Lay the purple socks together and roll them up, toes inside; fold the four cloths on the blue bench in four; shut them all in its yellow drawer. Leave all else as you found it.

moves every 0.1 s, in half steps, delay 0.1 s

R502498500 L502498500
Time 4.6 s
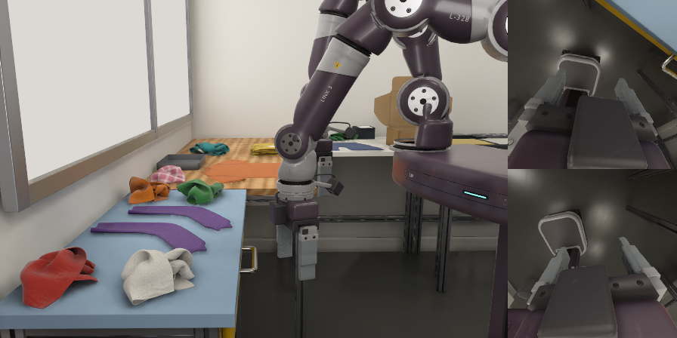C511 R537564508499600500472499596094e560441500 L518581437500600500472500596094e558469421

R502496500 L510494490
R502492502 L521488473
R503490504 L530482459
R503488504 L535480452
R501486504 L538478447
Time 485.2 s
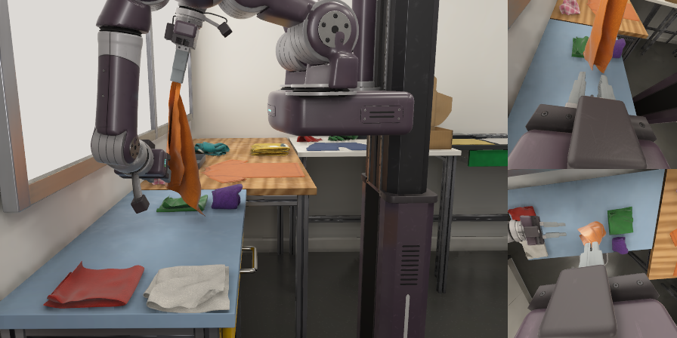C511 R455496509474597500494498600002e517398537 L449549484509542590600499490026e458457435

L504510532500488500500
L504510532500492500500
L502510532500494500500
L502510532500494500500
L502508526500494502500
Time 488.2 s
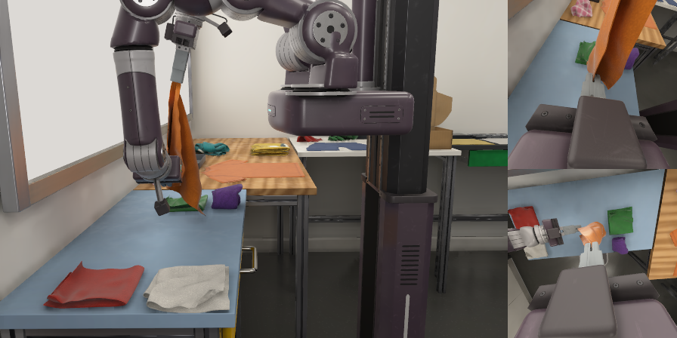C511 R455496509474597500494498600002e517398537 L449554497498542591600500502002e456461444

L502498500
hold
hold
hold
hold
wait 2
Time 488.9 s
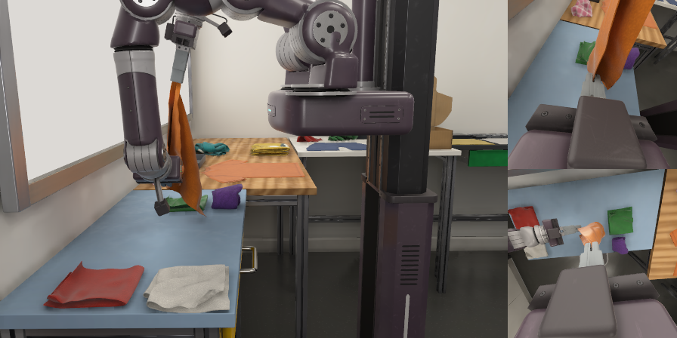C511 R455496509474597500494498600002e517398537 L449554497498542591600501502002e456461444

hold
hold
R504500502502492502500 L504492494496500500500
R504502504504484502500 L506486486494500502500
R506502506506476502500 L508480478492500502500
R506504508508470502500 L508478474490500502500
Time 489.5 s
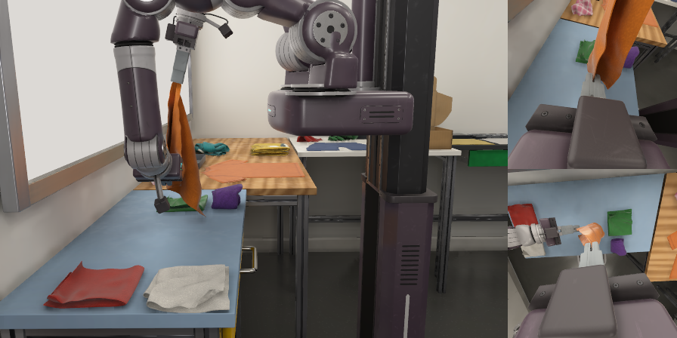C511 R455497509473596500486496599002e518398537 L450552495497545589600502502002e458456442

R506506510508470502500 L508476474488502504500
R504504510506470502500 L508476474488502504500
R504504510506470502500 L506476474488502504500
R506504508508470502500 L508476474488502504500
R506506508508470502500 L508474474488502504500
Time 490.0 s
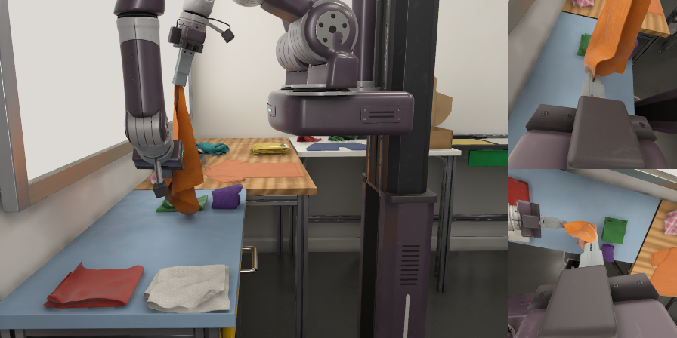C511 R456498512472596499458489590002e518398538 L451546487496554584600505501002e462445439

R508506510506470502500 L510472476488500504500
R508508510506470502500 L510472478486500504500
R510508510506470502500 L512470480484500504500
R508508510504470502500 L512470482484500504500
R510510512504470502500 L512472482484500504500
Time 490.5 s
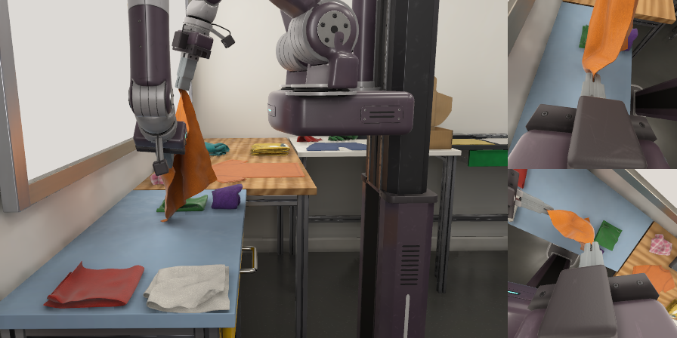C511 R457501514471596497435483574002e519398539 L453538480493565576600510501002e470432438

R510510512506470502500 L512472482484500504500
R510510510506470502500e508506506 L512470482486500504500e516474504
R510510510504470502500e506506504 L512468482484500506500e536454507
R508508510504470502500e504504506 L512468482484500506500e528474510
R510508510506470502500 L514466484484500504500
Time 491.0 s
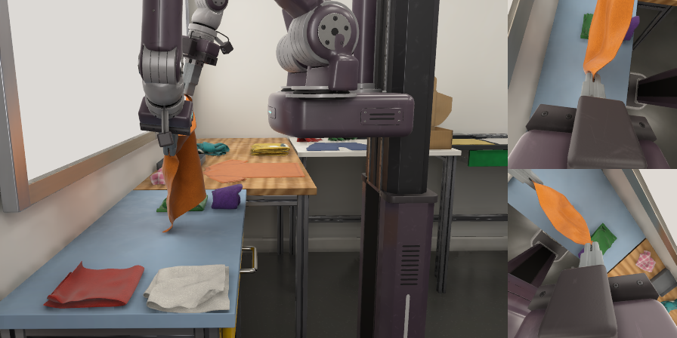C511 R459504516471595493417478551002e520398540 L456530475489575566599515500002e479419440

R510510510506470502500 L514470486484500504500
R512508508506468502500 L514468486484498504500
R510508508506468502500 L514468486484498504500
R510508506506470500500 L514468488484498504500
R512508506504470500500 L512466490484498504500
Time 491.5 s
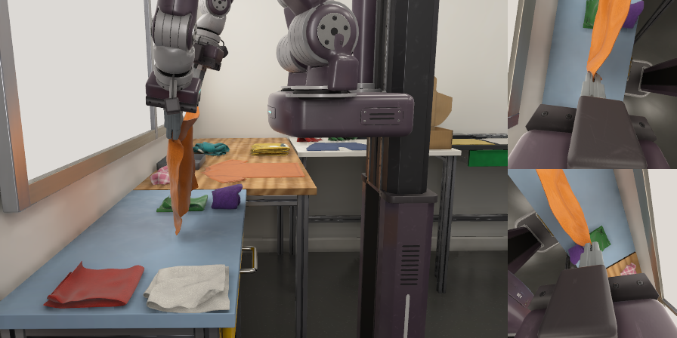C511 R461507519472595490406475524002e519399541 L459522470485583554598519499002e492408444

R512506506504470500500 L514466490482498504500
R510506504506470500500 L514466490482496504500
R510506504506468500500 L514468490484496504500
R510506504506470500500 L514468490486498504500
R508506504504476500500 L512474492488498502500
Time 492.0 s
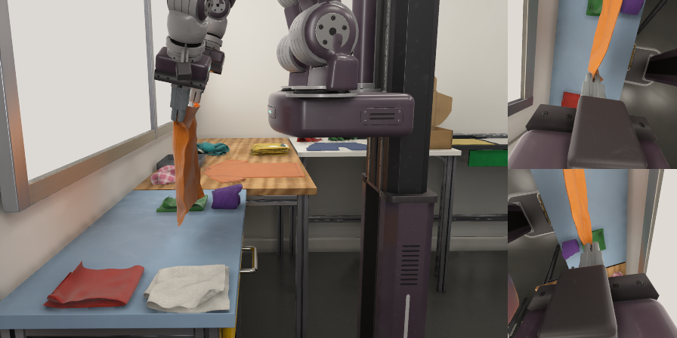C511 R464509520475596487403475494002e518399541 L462513467479589540597523499002e509400449

R506504504504484502500 L508482494490498500500
R502502502502492502500
hold
hold
hold
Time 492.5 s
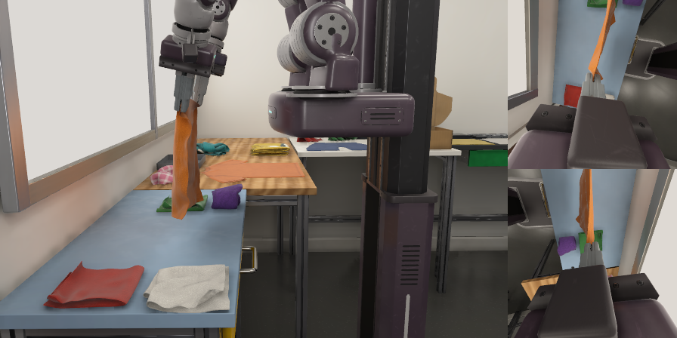C511 R464510520476596486405474484002e518399541 L464510466478591534597524499002e514399450

R502498500
hold
hold
hold
hold
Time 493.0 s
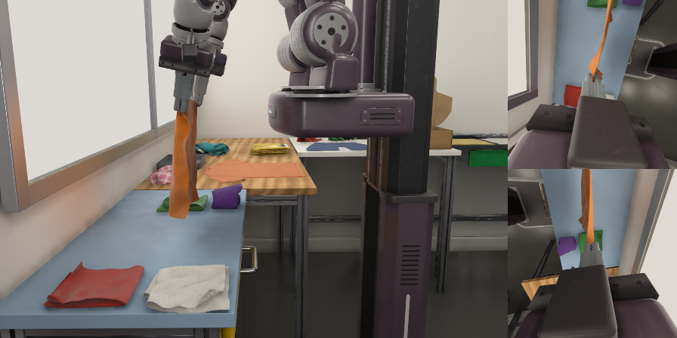C511 R464510520476596486405474484002e518399541 L464510466478591535597524499002e514399450

hold
hold
hold
hold
hold
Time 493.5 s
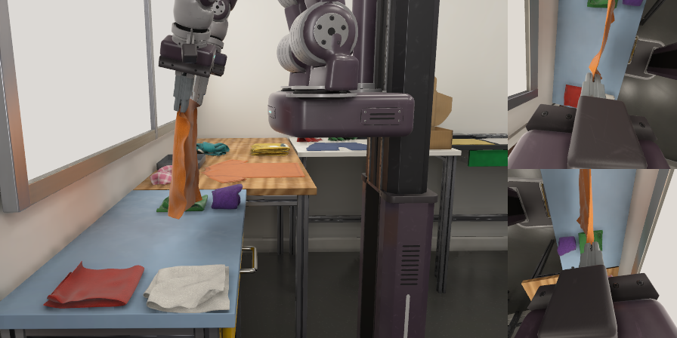C511 R464510520476596486405474484002e518399541 L464510466478591535597524499002e514399450

hold
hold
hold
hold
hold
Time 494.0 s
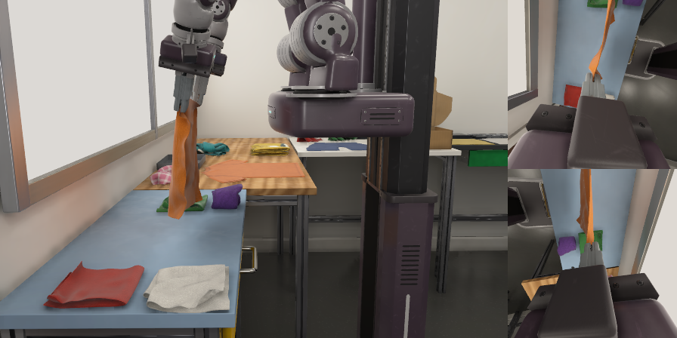C511 R464510520476596486405474484002e518399541 L464510466478591535597524499002e514399450

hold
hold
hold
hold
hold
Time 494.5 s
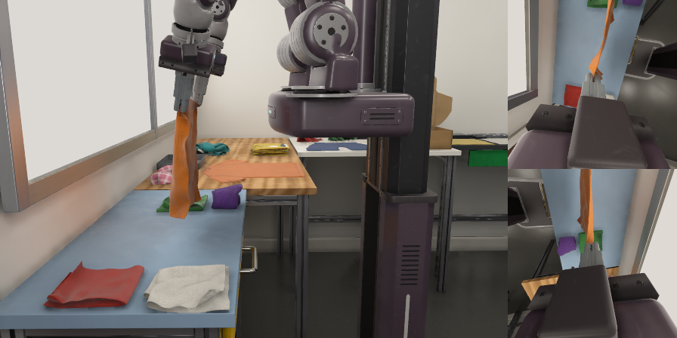C511 R464510520476596486405474484002e518399541 L464510466478591535597524499002e514399450

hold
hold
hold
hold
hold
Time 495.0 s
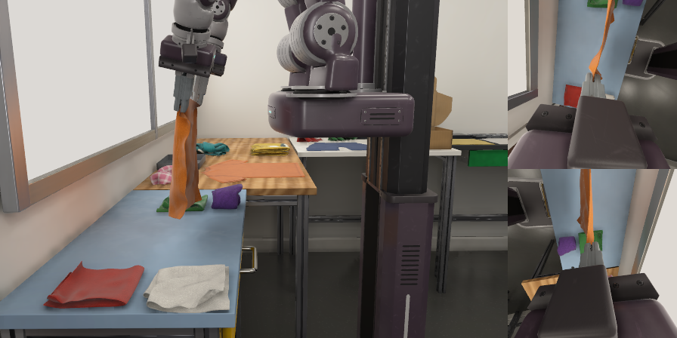C511 R464510520476596486405474484002e518399541 L463510466478591535597524499002e514399450

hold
R502500502 L502498498
L502498496
R502500504 L502500494500502502500
R500502506 L500502494
R500502504500500498500 L500500494e502504498
R502502504 L500500494e504504500
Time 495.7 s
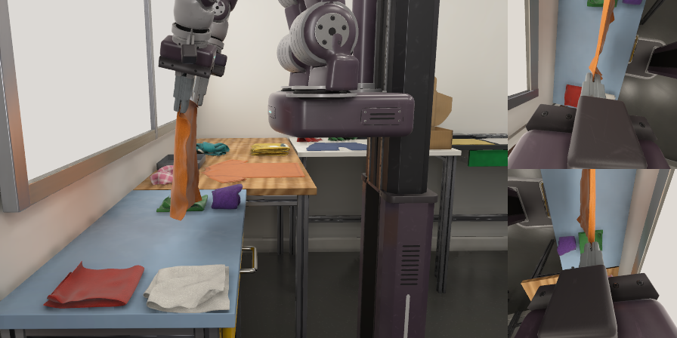C511 R464510521476596486405474484002e518400541 L464510465478591535597524498002e513400449

Le504502500
hold
hold
hold
hold
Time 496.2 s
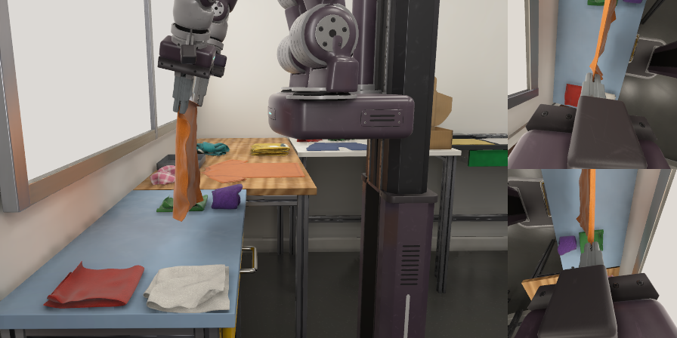C511 R465511521477596486404475484002e518400541 L463510464478591535597524498002e514400449

hold
hold
hold
hold
hold
R504512500e476494492 L504512500496500500500e476492500
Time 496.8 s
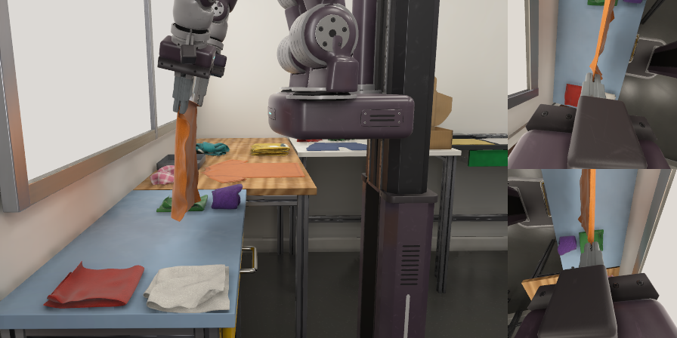C511 R465511521477596486404475484002e518400541 L463510464478591535597524498002e514400449

R506526500e466500489 L506526500492498500500e468498502
R502540500 L502540502488496500500
R496548500502500502500 L498548502486496500500
R486546502 L488546500488498500500
R476542502500500500500 L478542500492498502500
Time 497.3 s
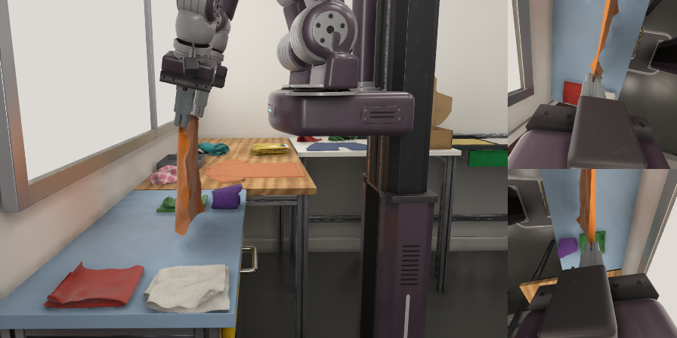C511 R464520521477596487405475484002e507404538 L463520464478594526597524498002e502403451

R468536500 L470536500496498502500
R466534501 L464532501496498500500
R464532501 L462532501494498500500
R462532503500502500500 L462532501494498502500
R462532503 L460532501
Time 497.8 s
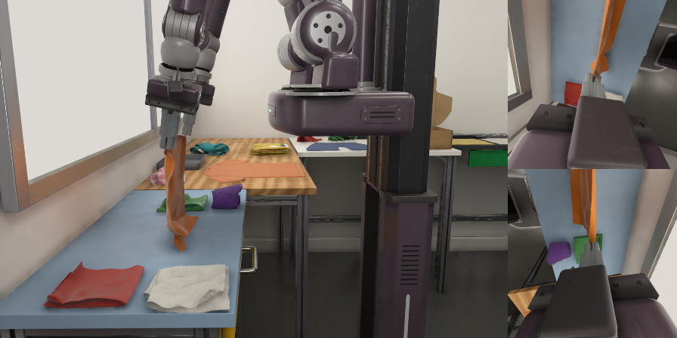C511 R454531521477597487404476484002e496414536 L454531464477595521597523499002e490412452

R462530501500500500500 L462530501496500502500
R462530501 L462530501496500502500
R462532501500500500500 L460530501496498500500
R462532501 L460528501
R462530501500500498500 L462528501500500500500
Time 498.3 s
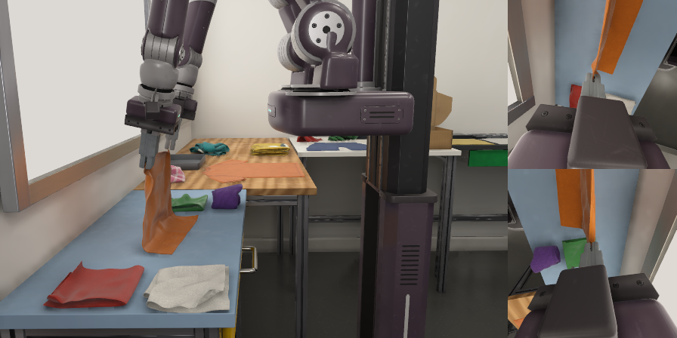C511 R444540521479597487404477484002e485423535 L443540465478596517597523498002e479421454

R462528501 L462528501
R460530501 L460528501500500500500
R460530501500500500500 L458528501
R460530501 L458530501500500498500
R460530501500500500500 L458530501
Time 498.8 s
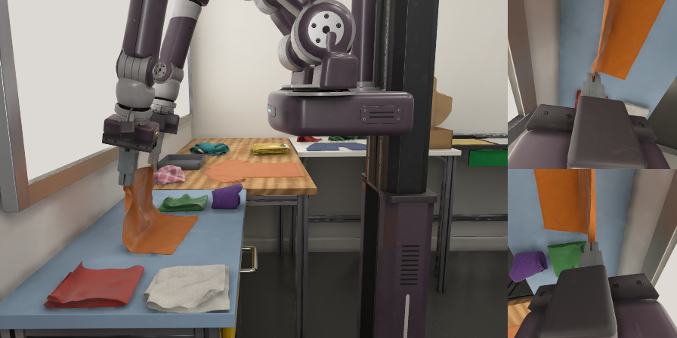C511 R433548521480597487404478484002e476430535 L433548465479596517598522498002e470428454

R462528501500500498500 L462528501
R472522500 L470520500
R482514502 L480512500500500500500
R492504502 L492504500
hold
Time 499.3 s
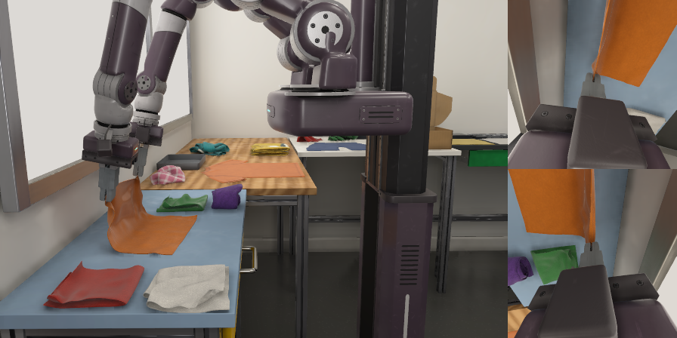C511 R424555521482597487403480484002e469439535 L423555465480596517598520498002e463436454

hold
L502498500
R502500500
hold
hold
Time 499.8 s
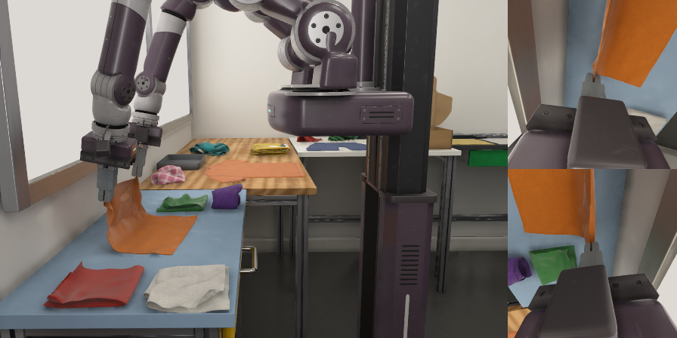C511 R424555521482597487403480484002e469439535 L423555465480596517598521498002e463436454

hold
R514498498500504502500 L512500498502504502500
R526500494502506504500 L522502496502508504500
R536500491504508508500 L530506492502510506500
R544502491504510508500 L536510491502512506500
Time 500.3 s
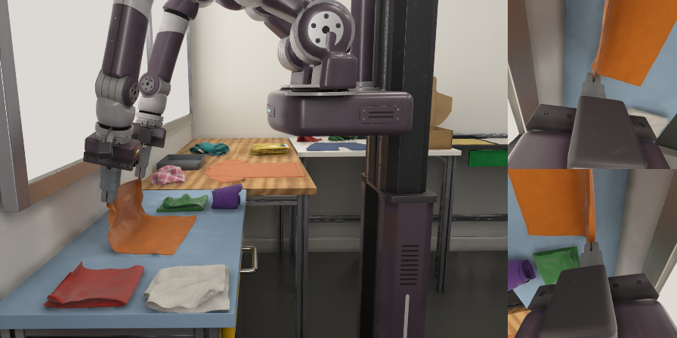C511 R428556520478597489404477488002e471438533 L426556464479596519597523494002e464436452

R544506491504510508500 L538514493502510502500
R544512493504508506500 L538518495
R544520495 L536522495500500500500
R542524495 L534524497
R540528497 L532524498
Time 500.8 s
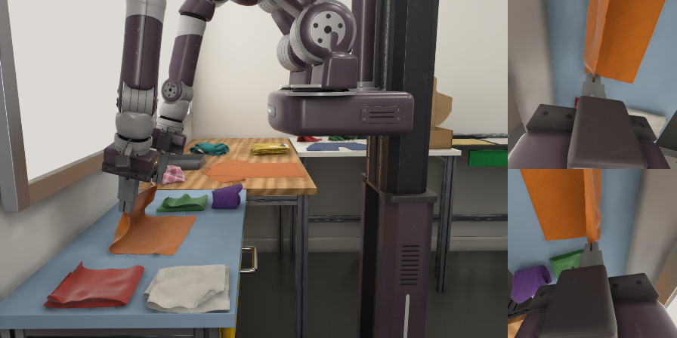C511 R439560518473596493404473493002e480440530 L436562462478595521597524490002e467440450

R538530497 L530526498
R534532497 L528528498
R532532498 L528528498
R532534498 L528528498
R530532498 L526526498
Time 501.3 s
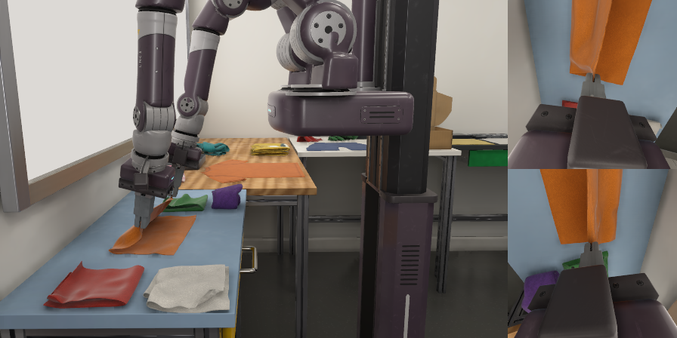C511 R447568517473596493404473493002e486447530 L442569462479595521597524490002e469446449

R524526498 L520520498
R516516500 L514514500
R510508500 L508508500
hold
hold
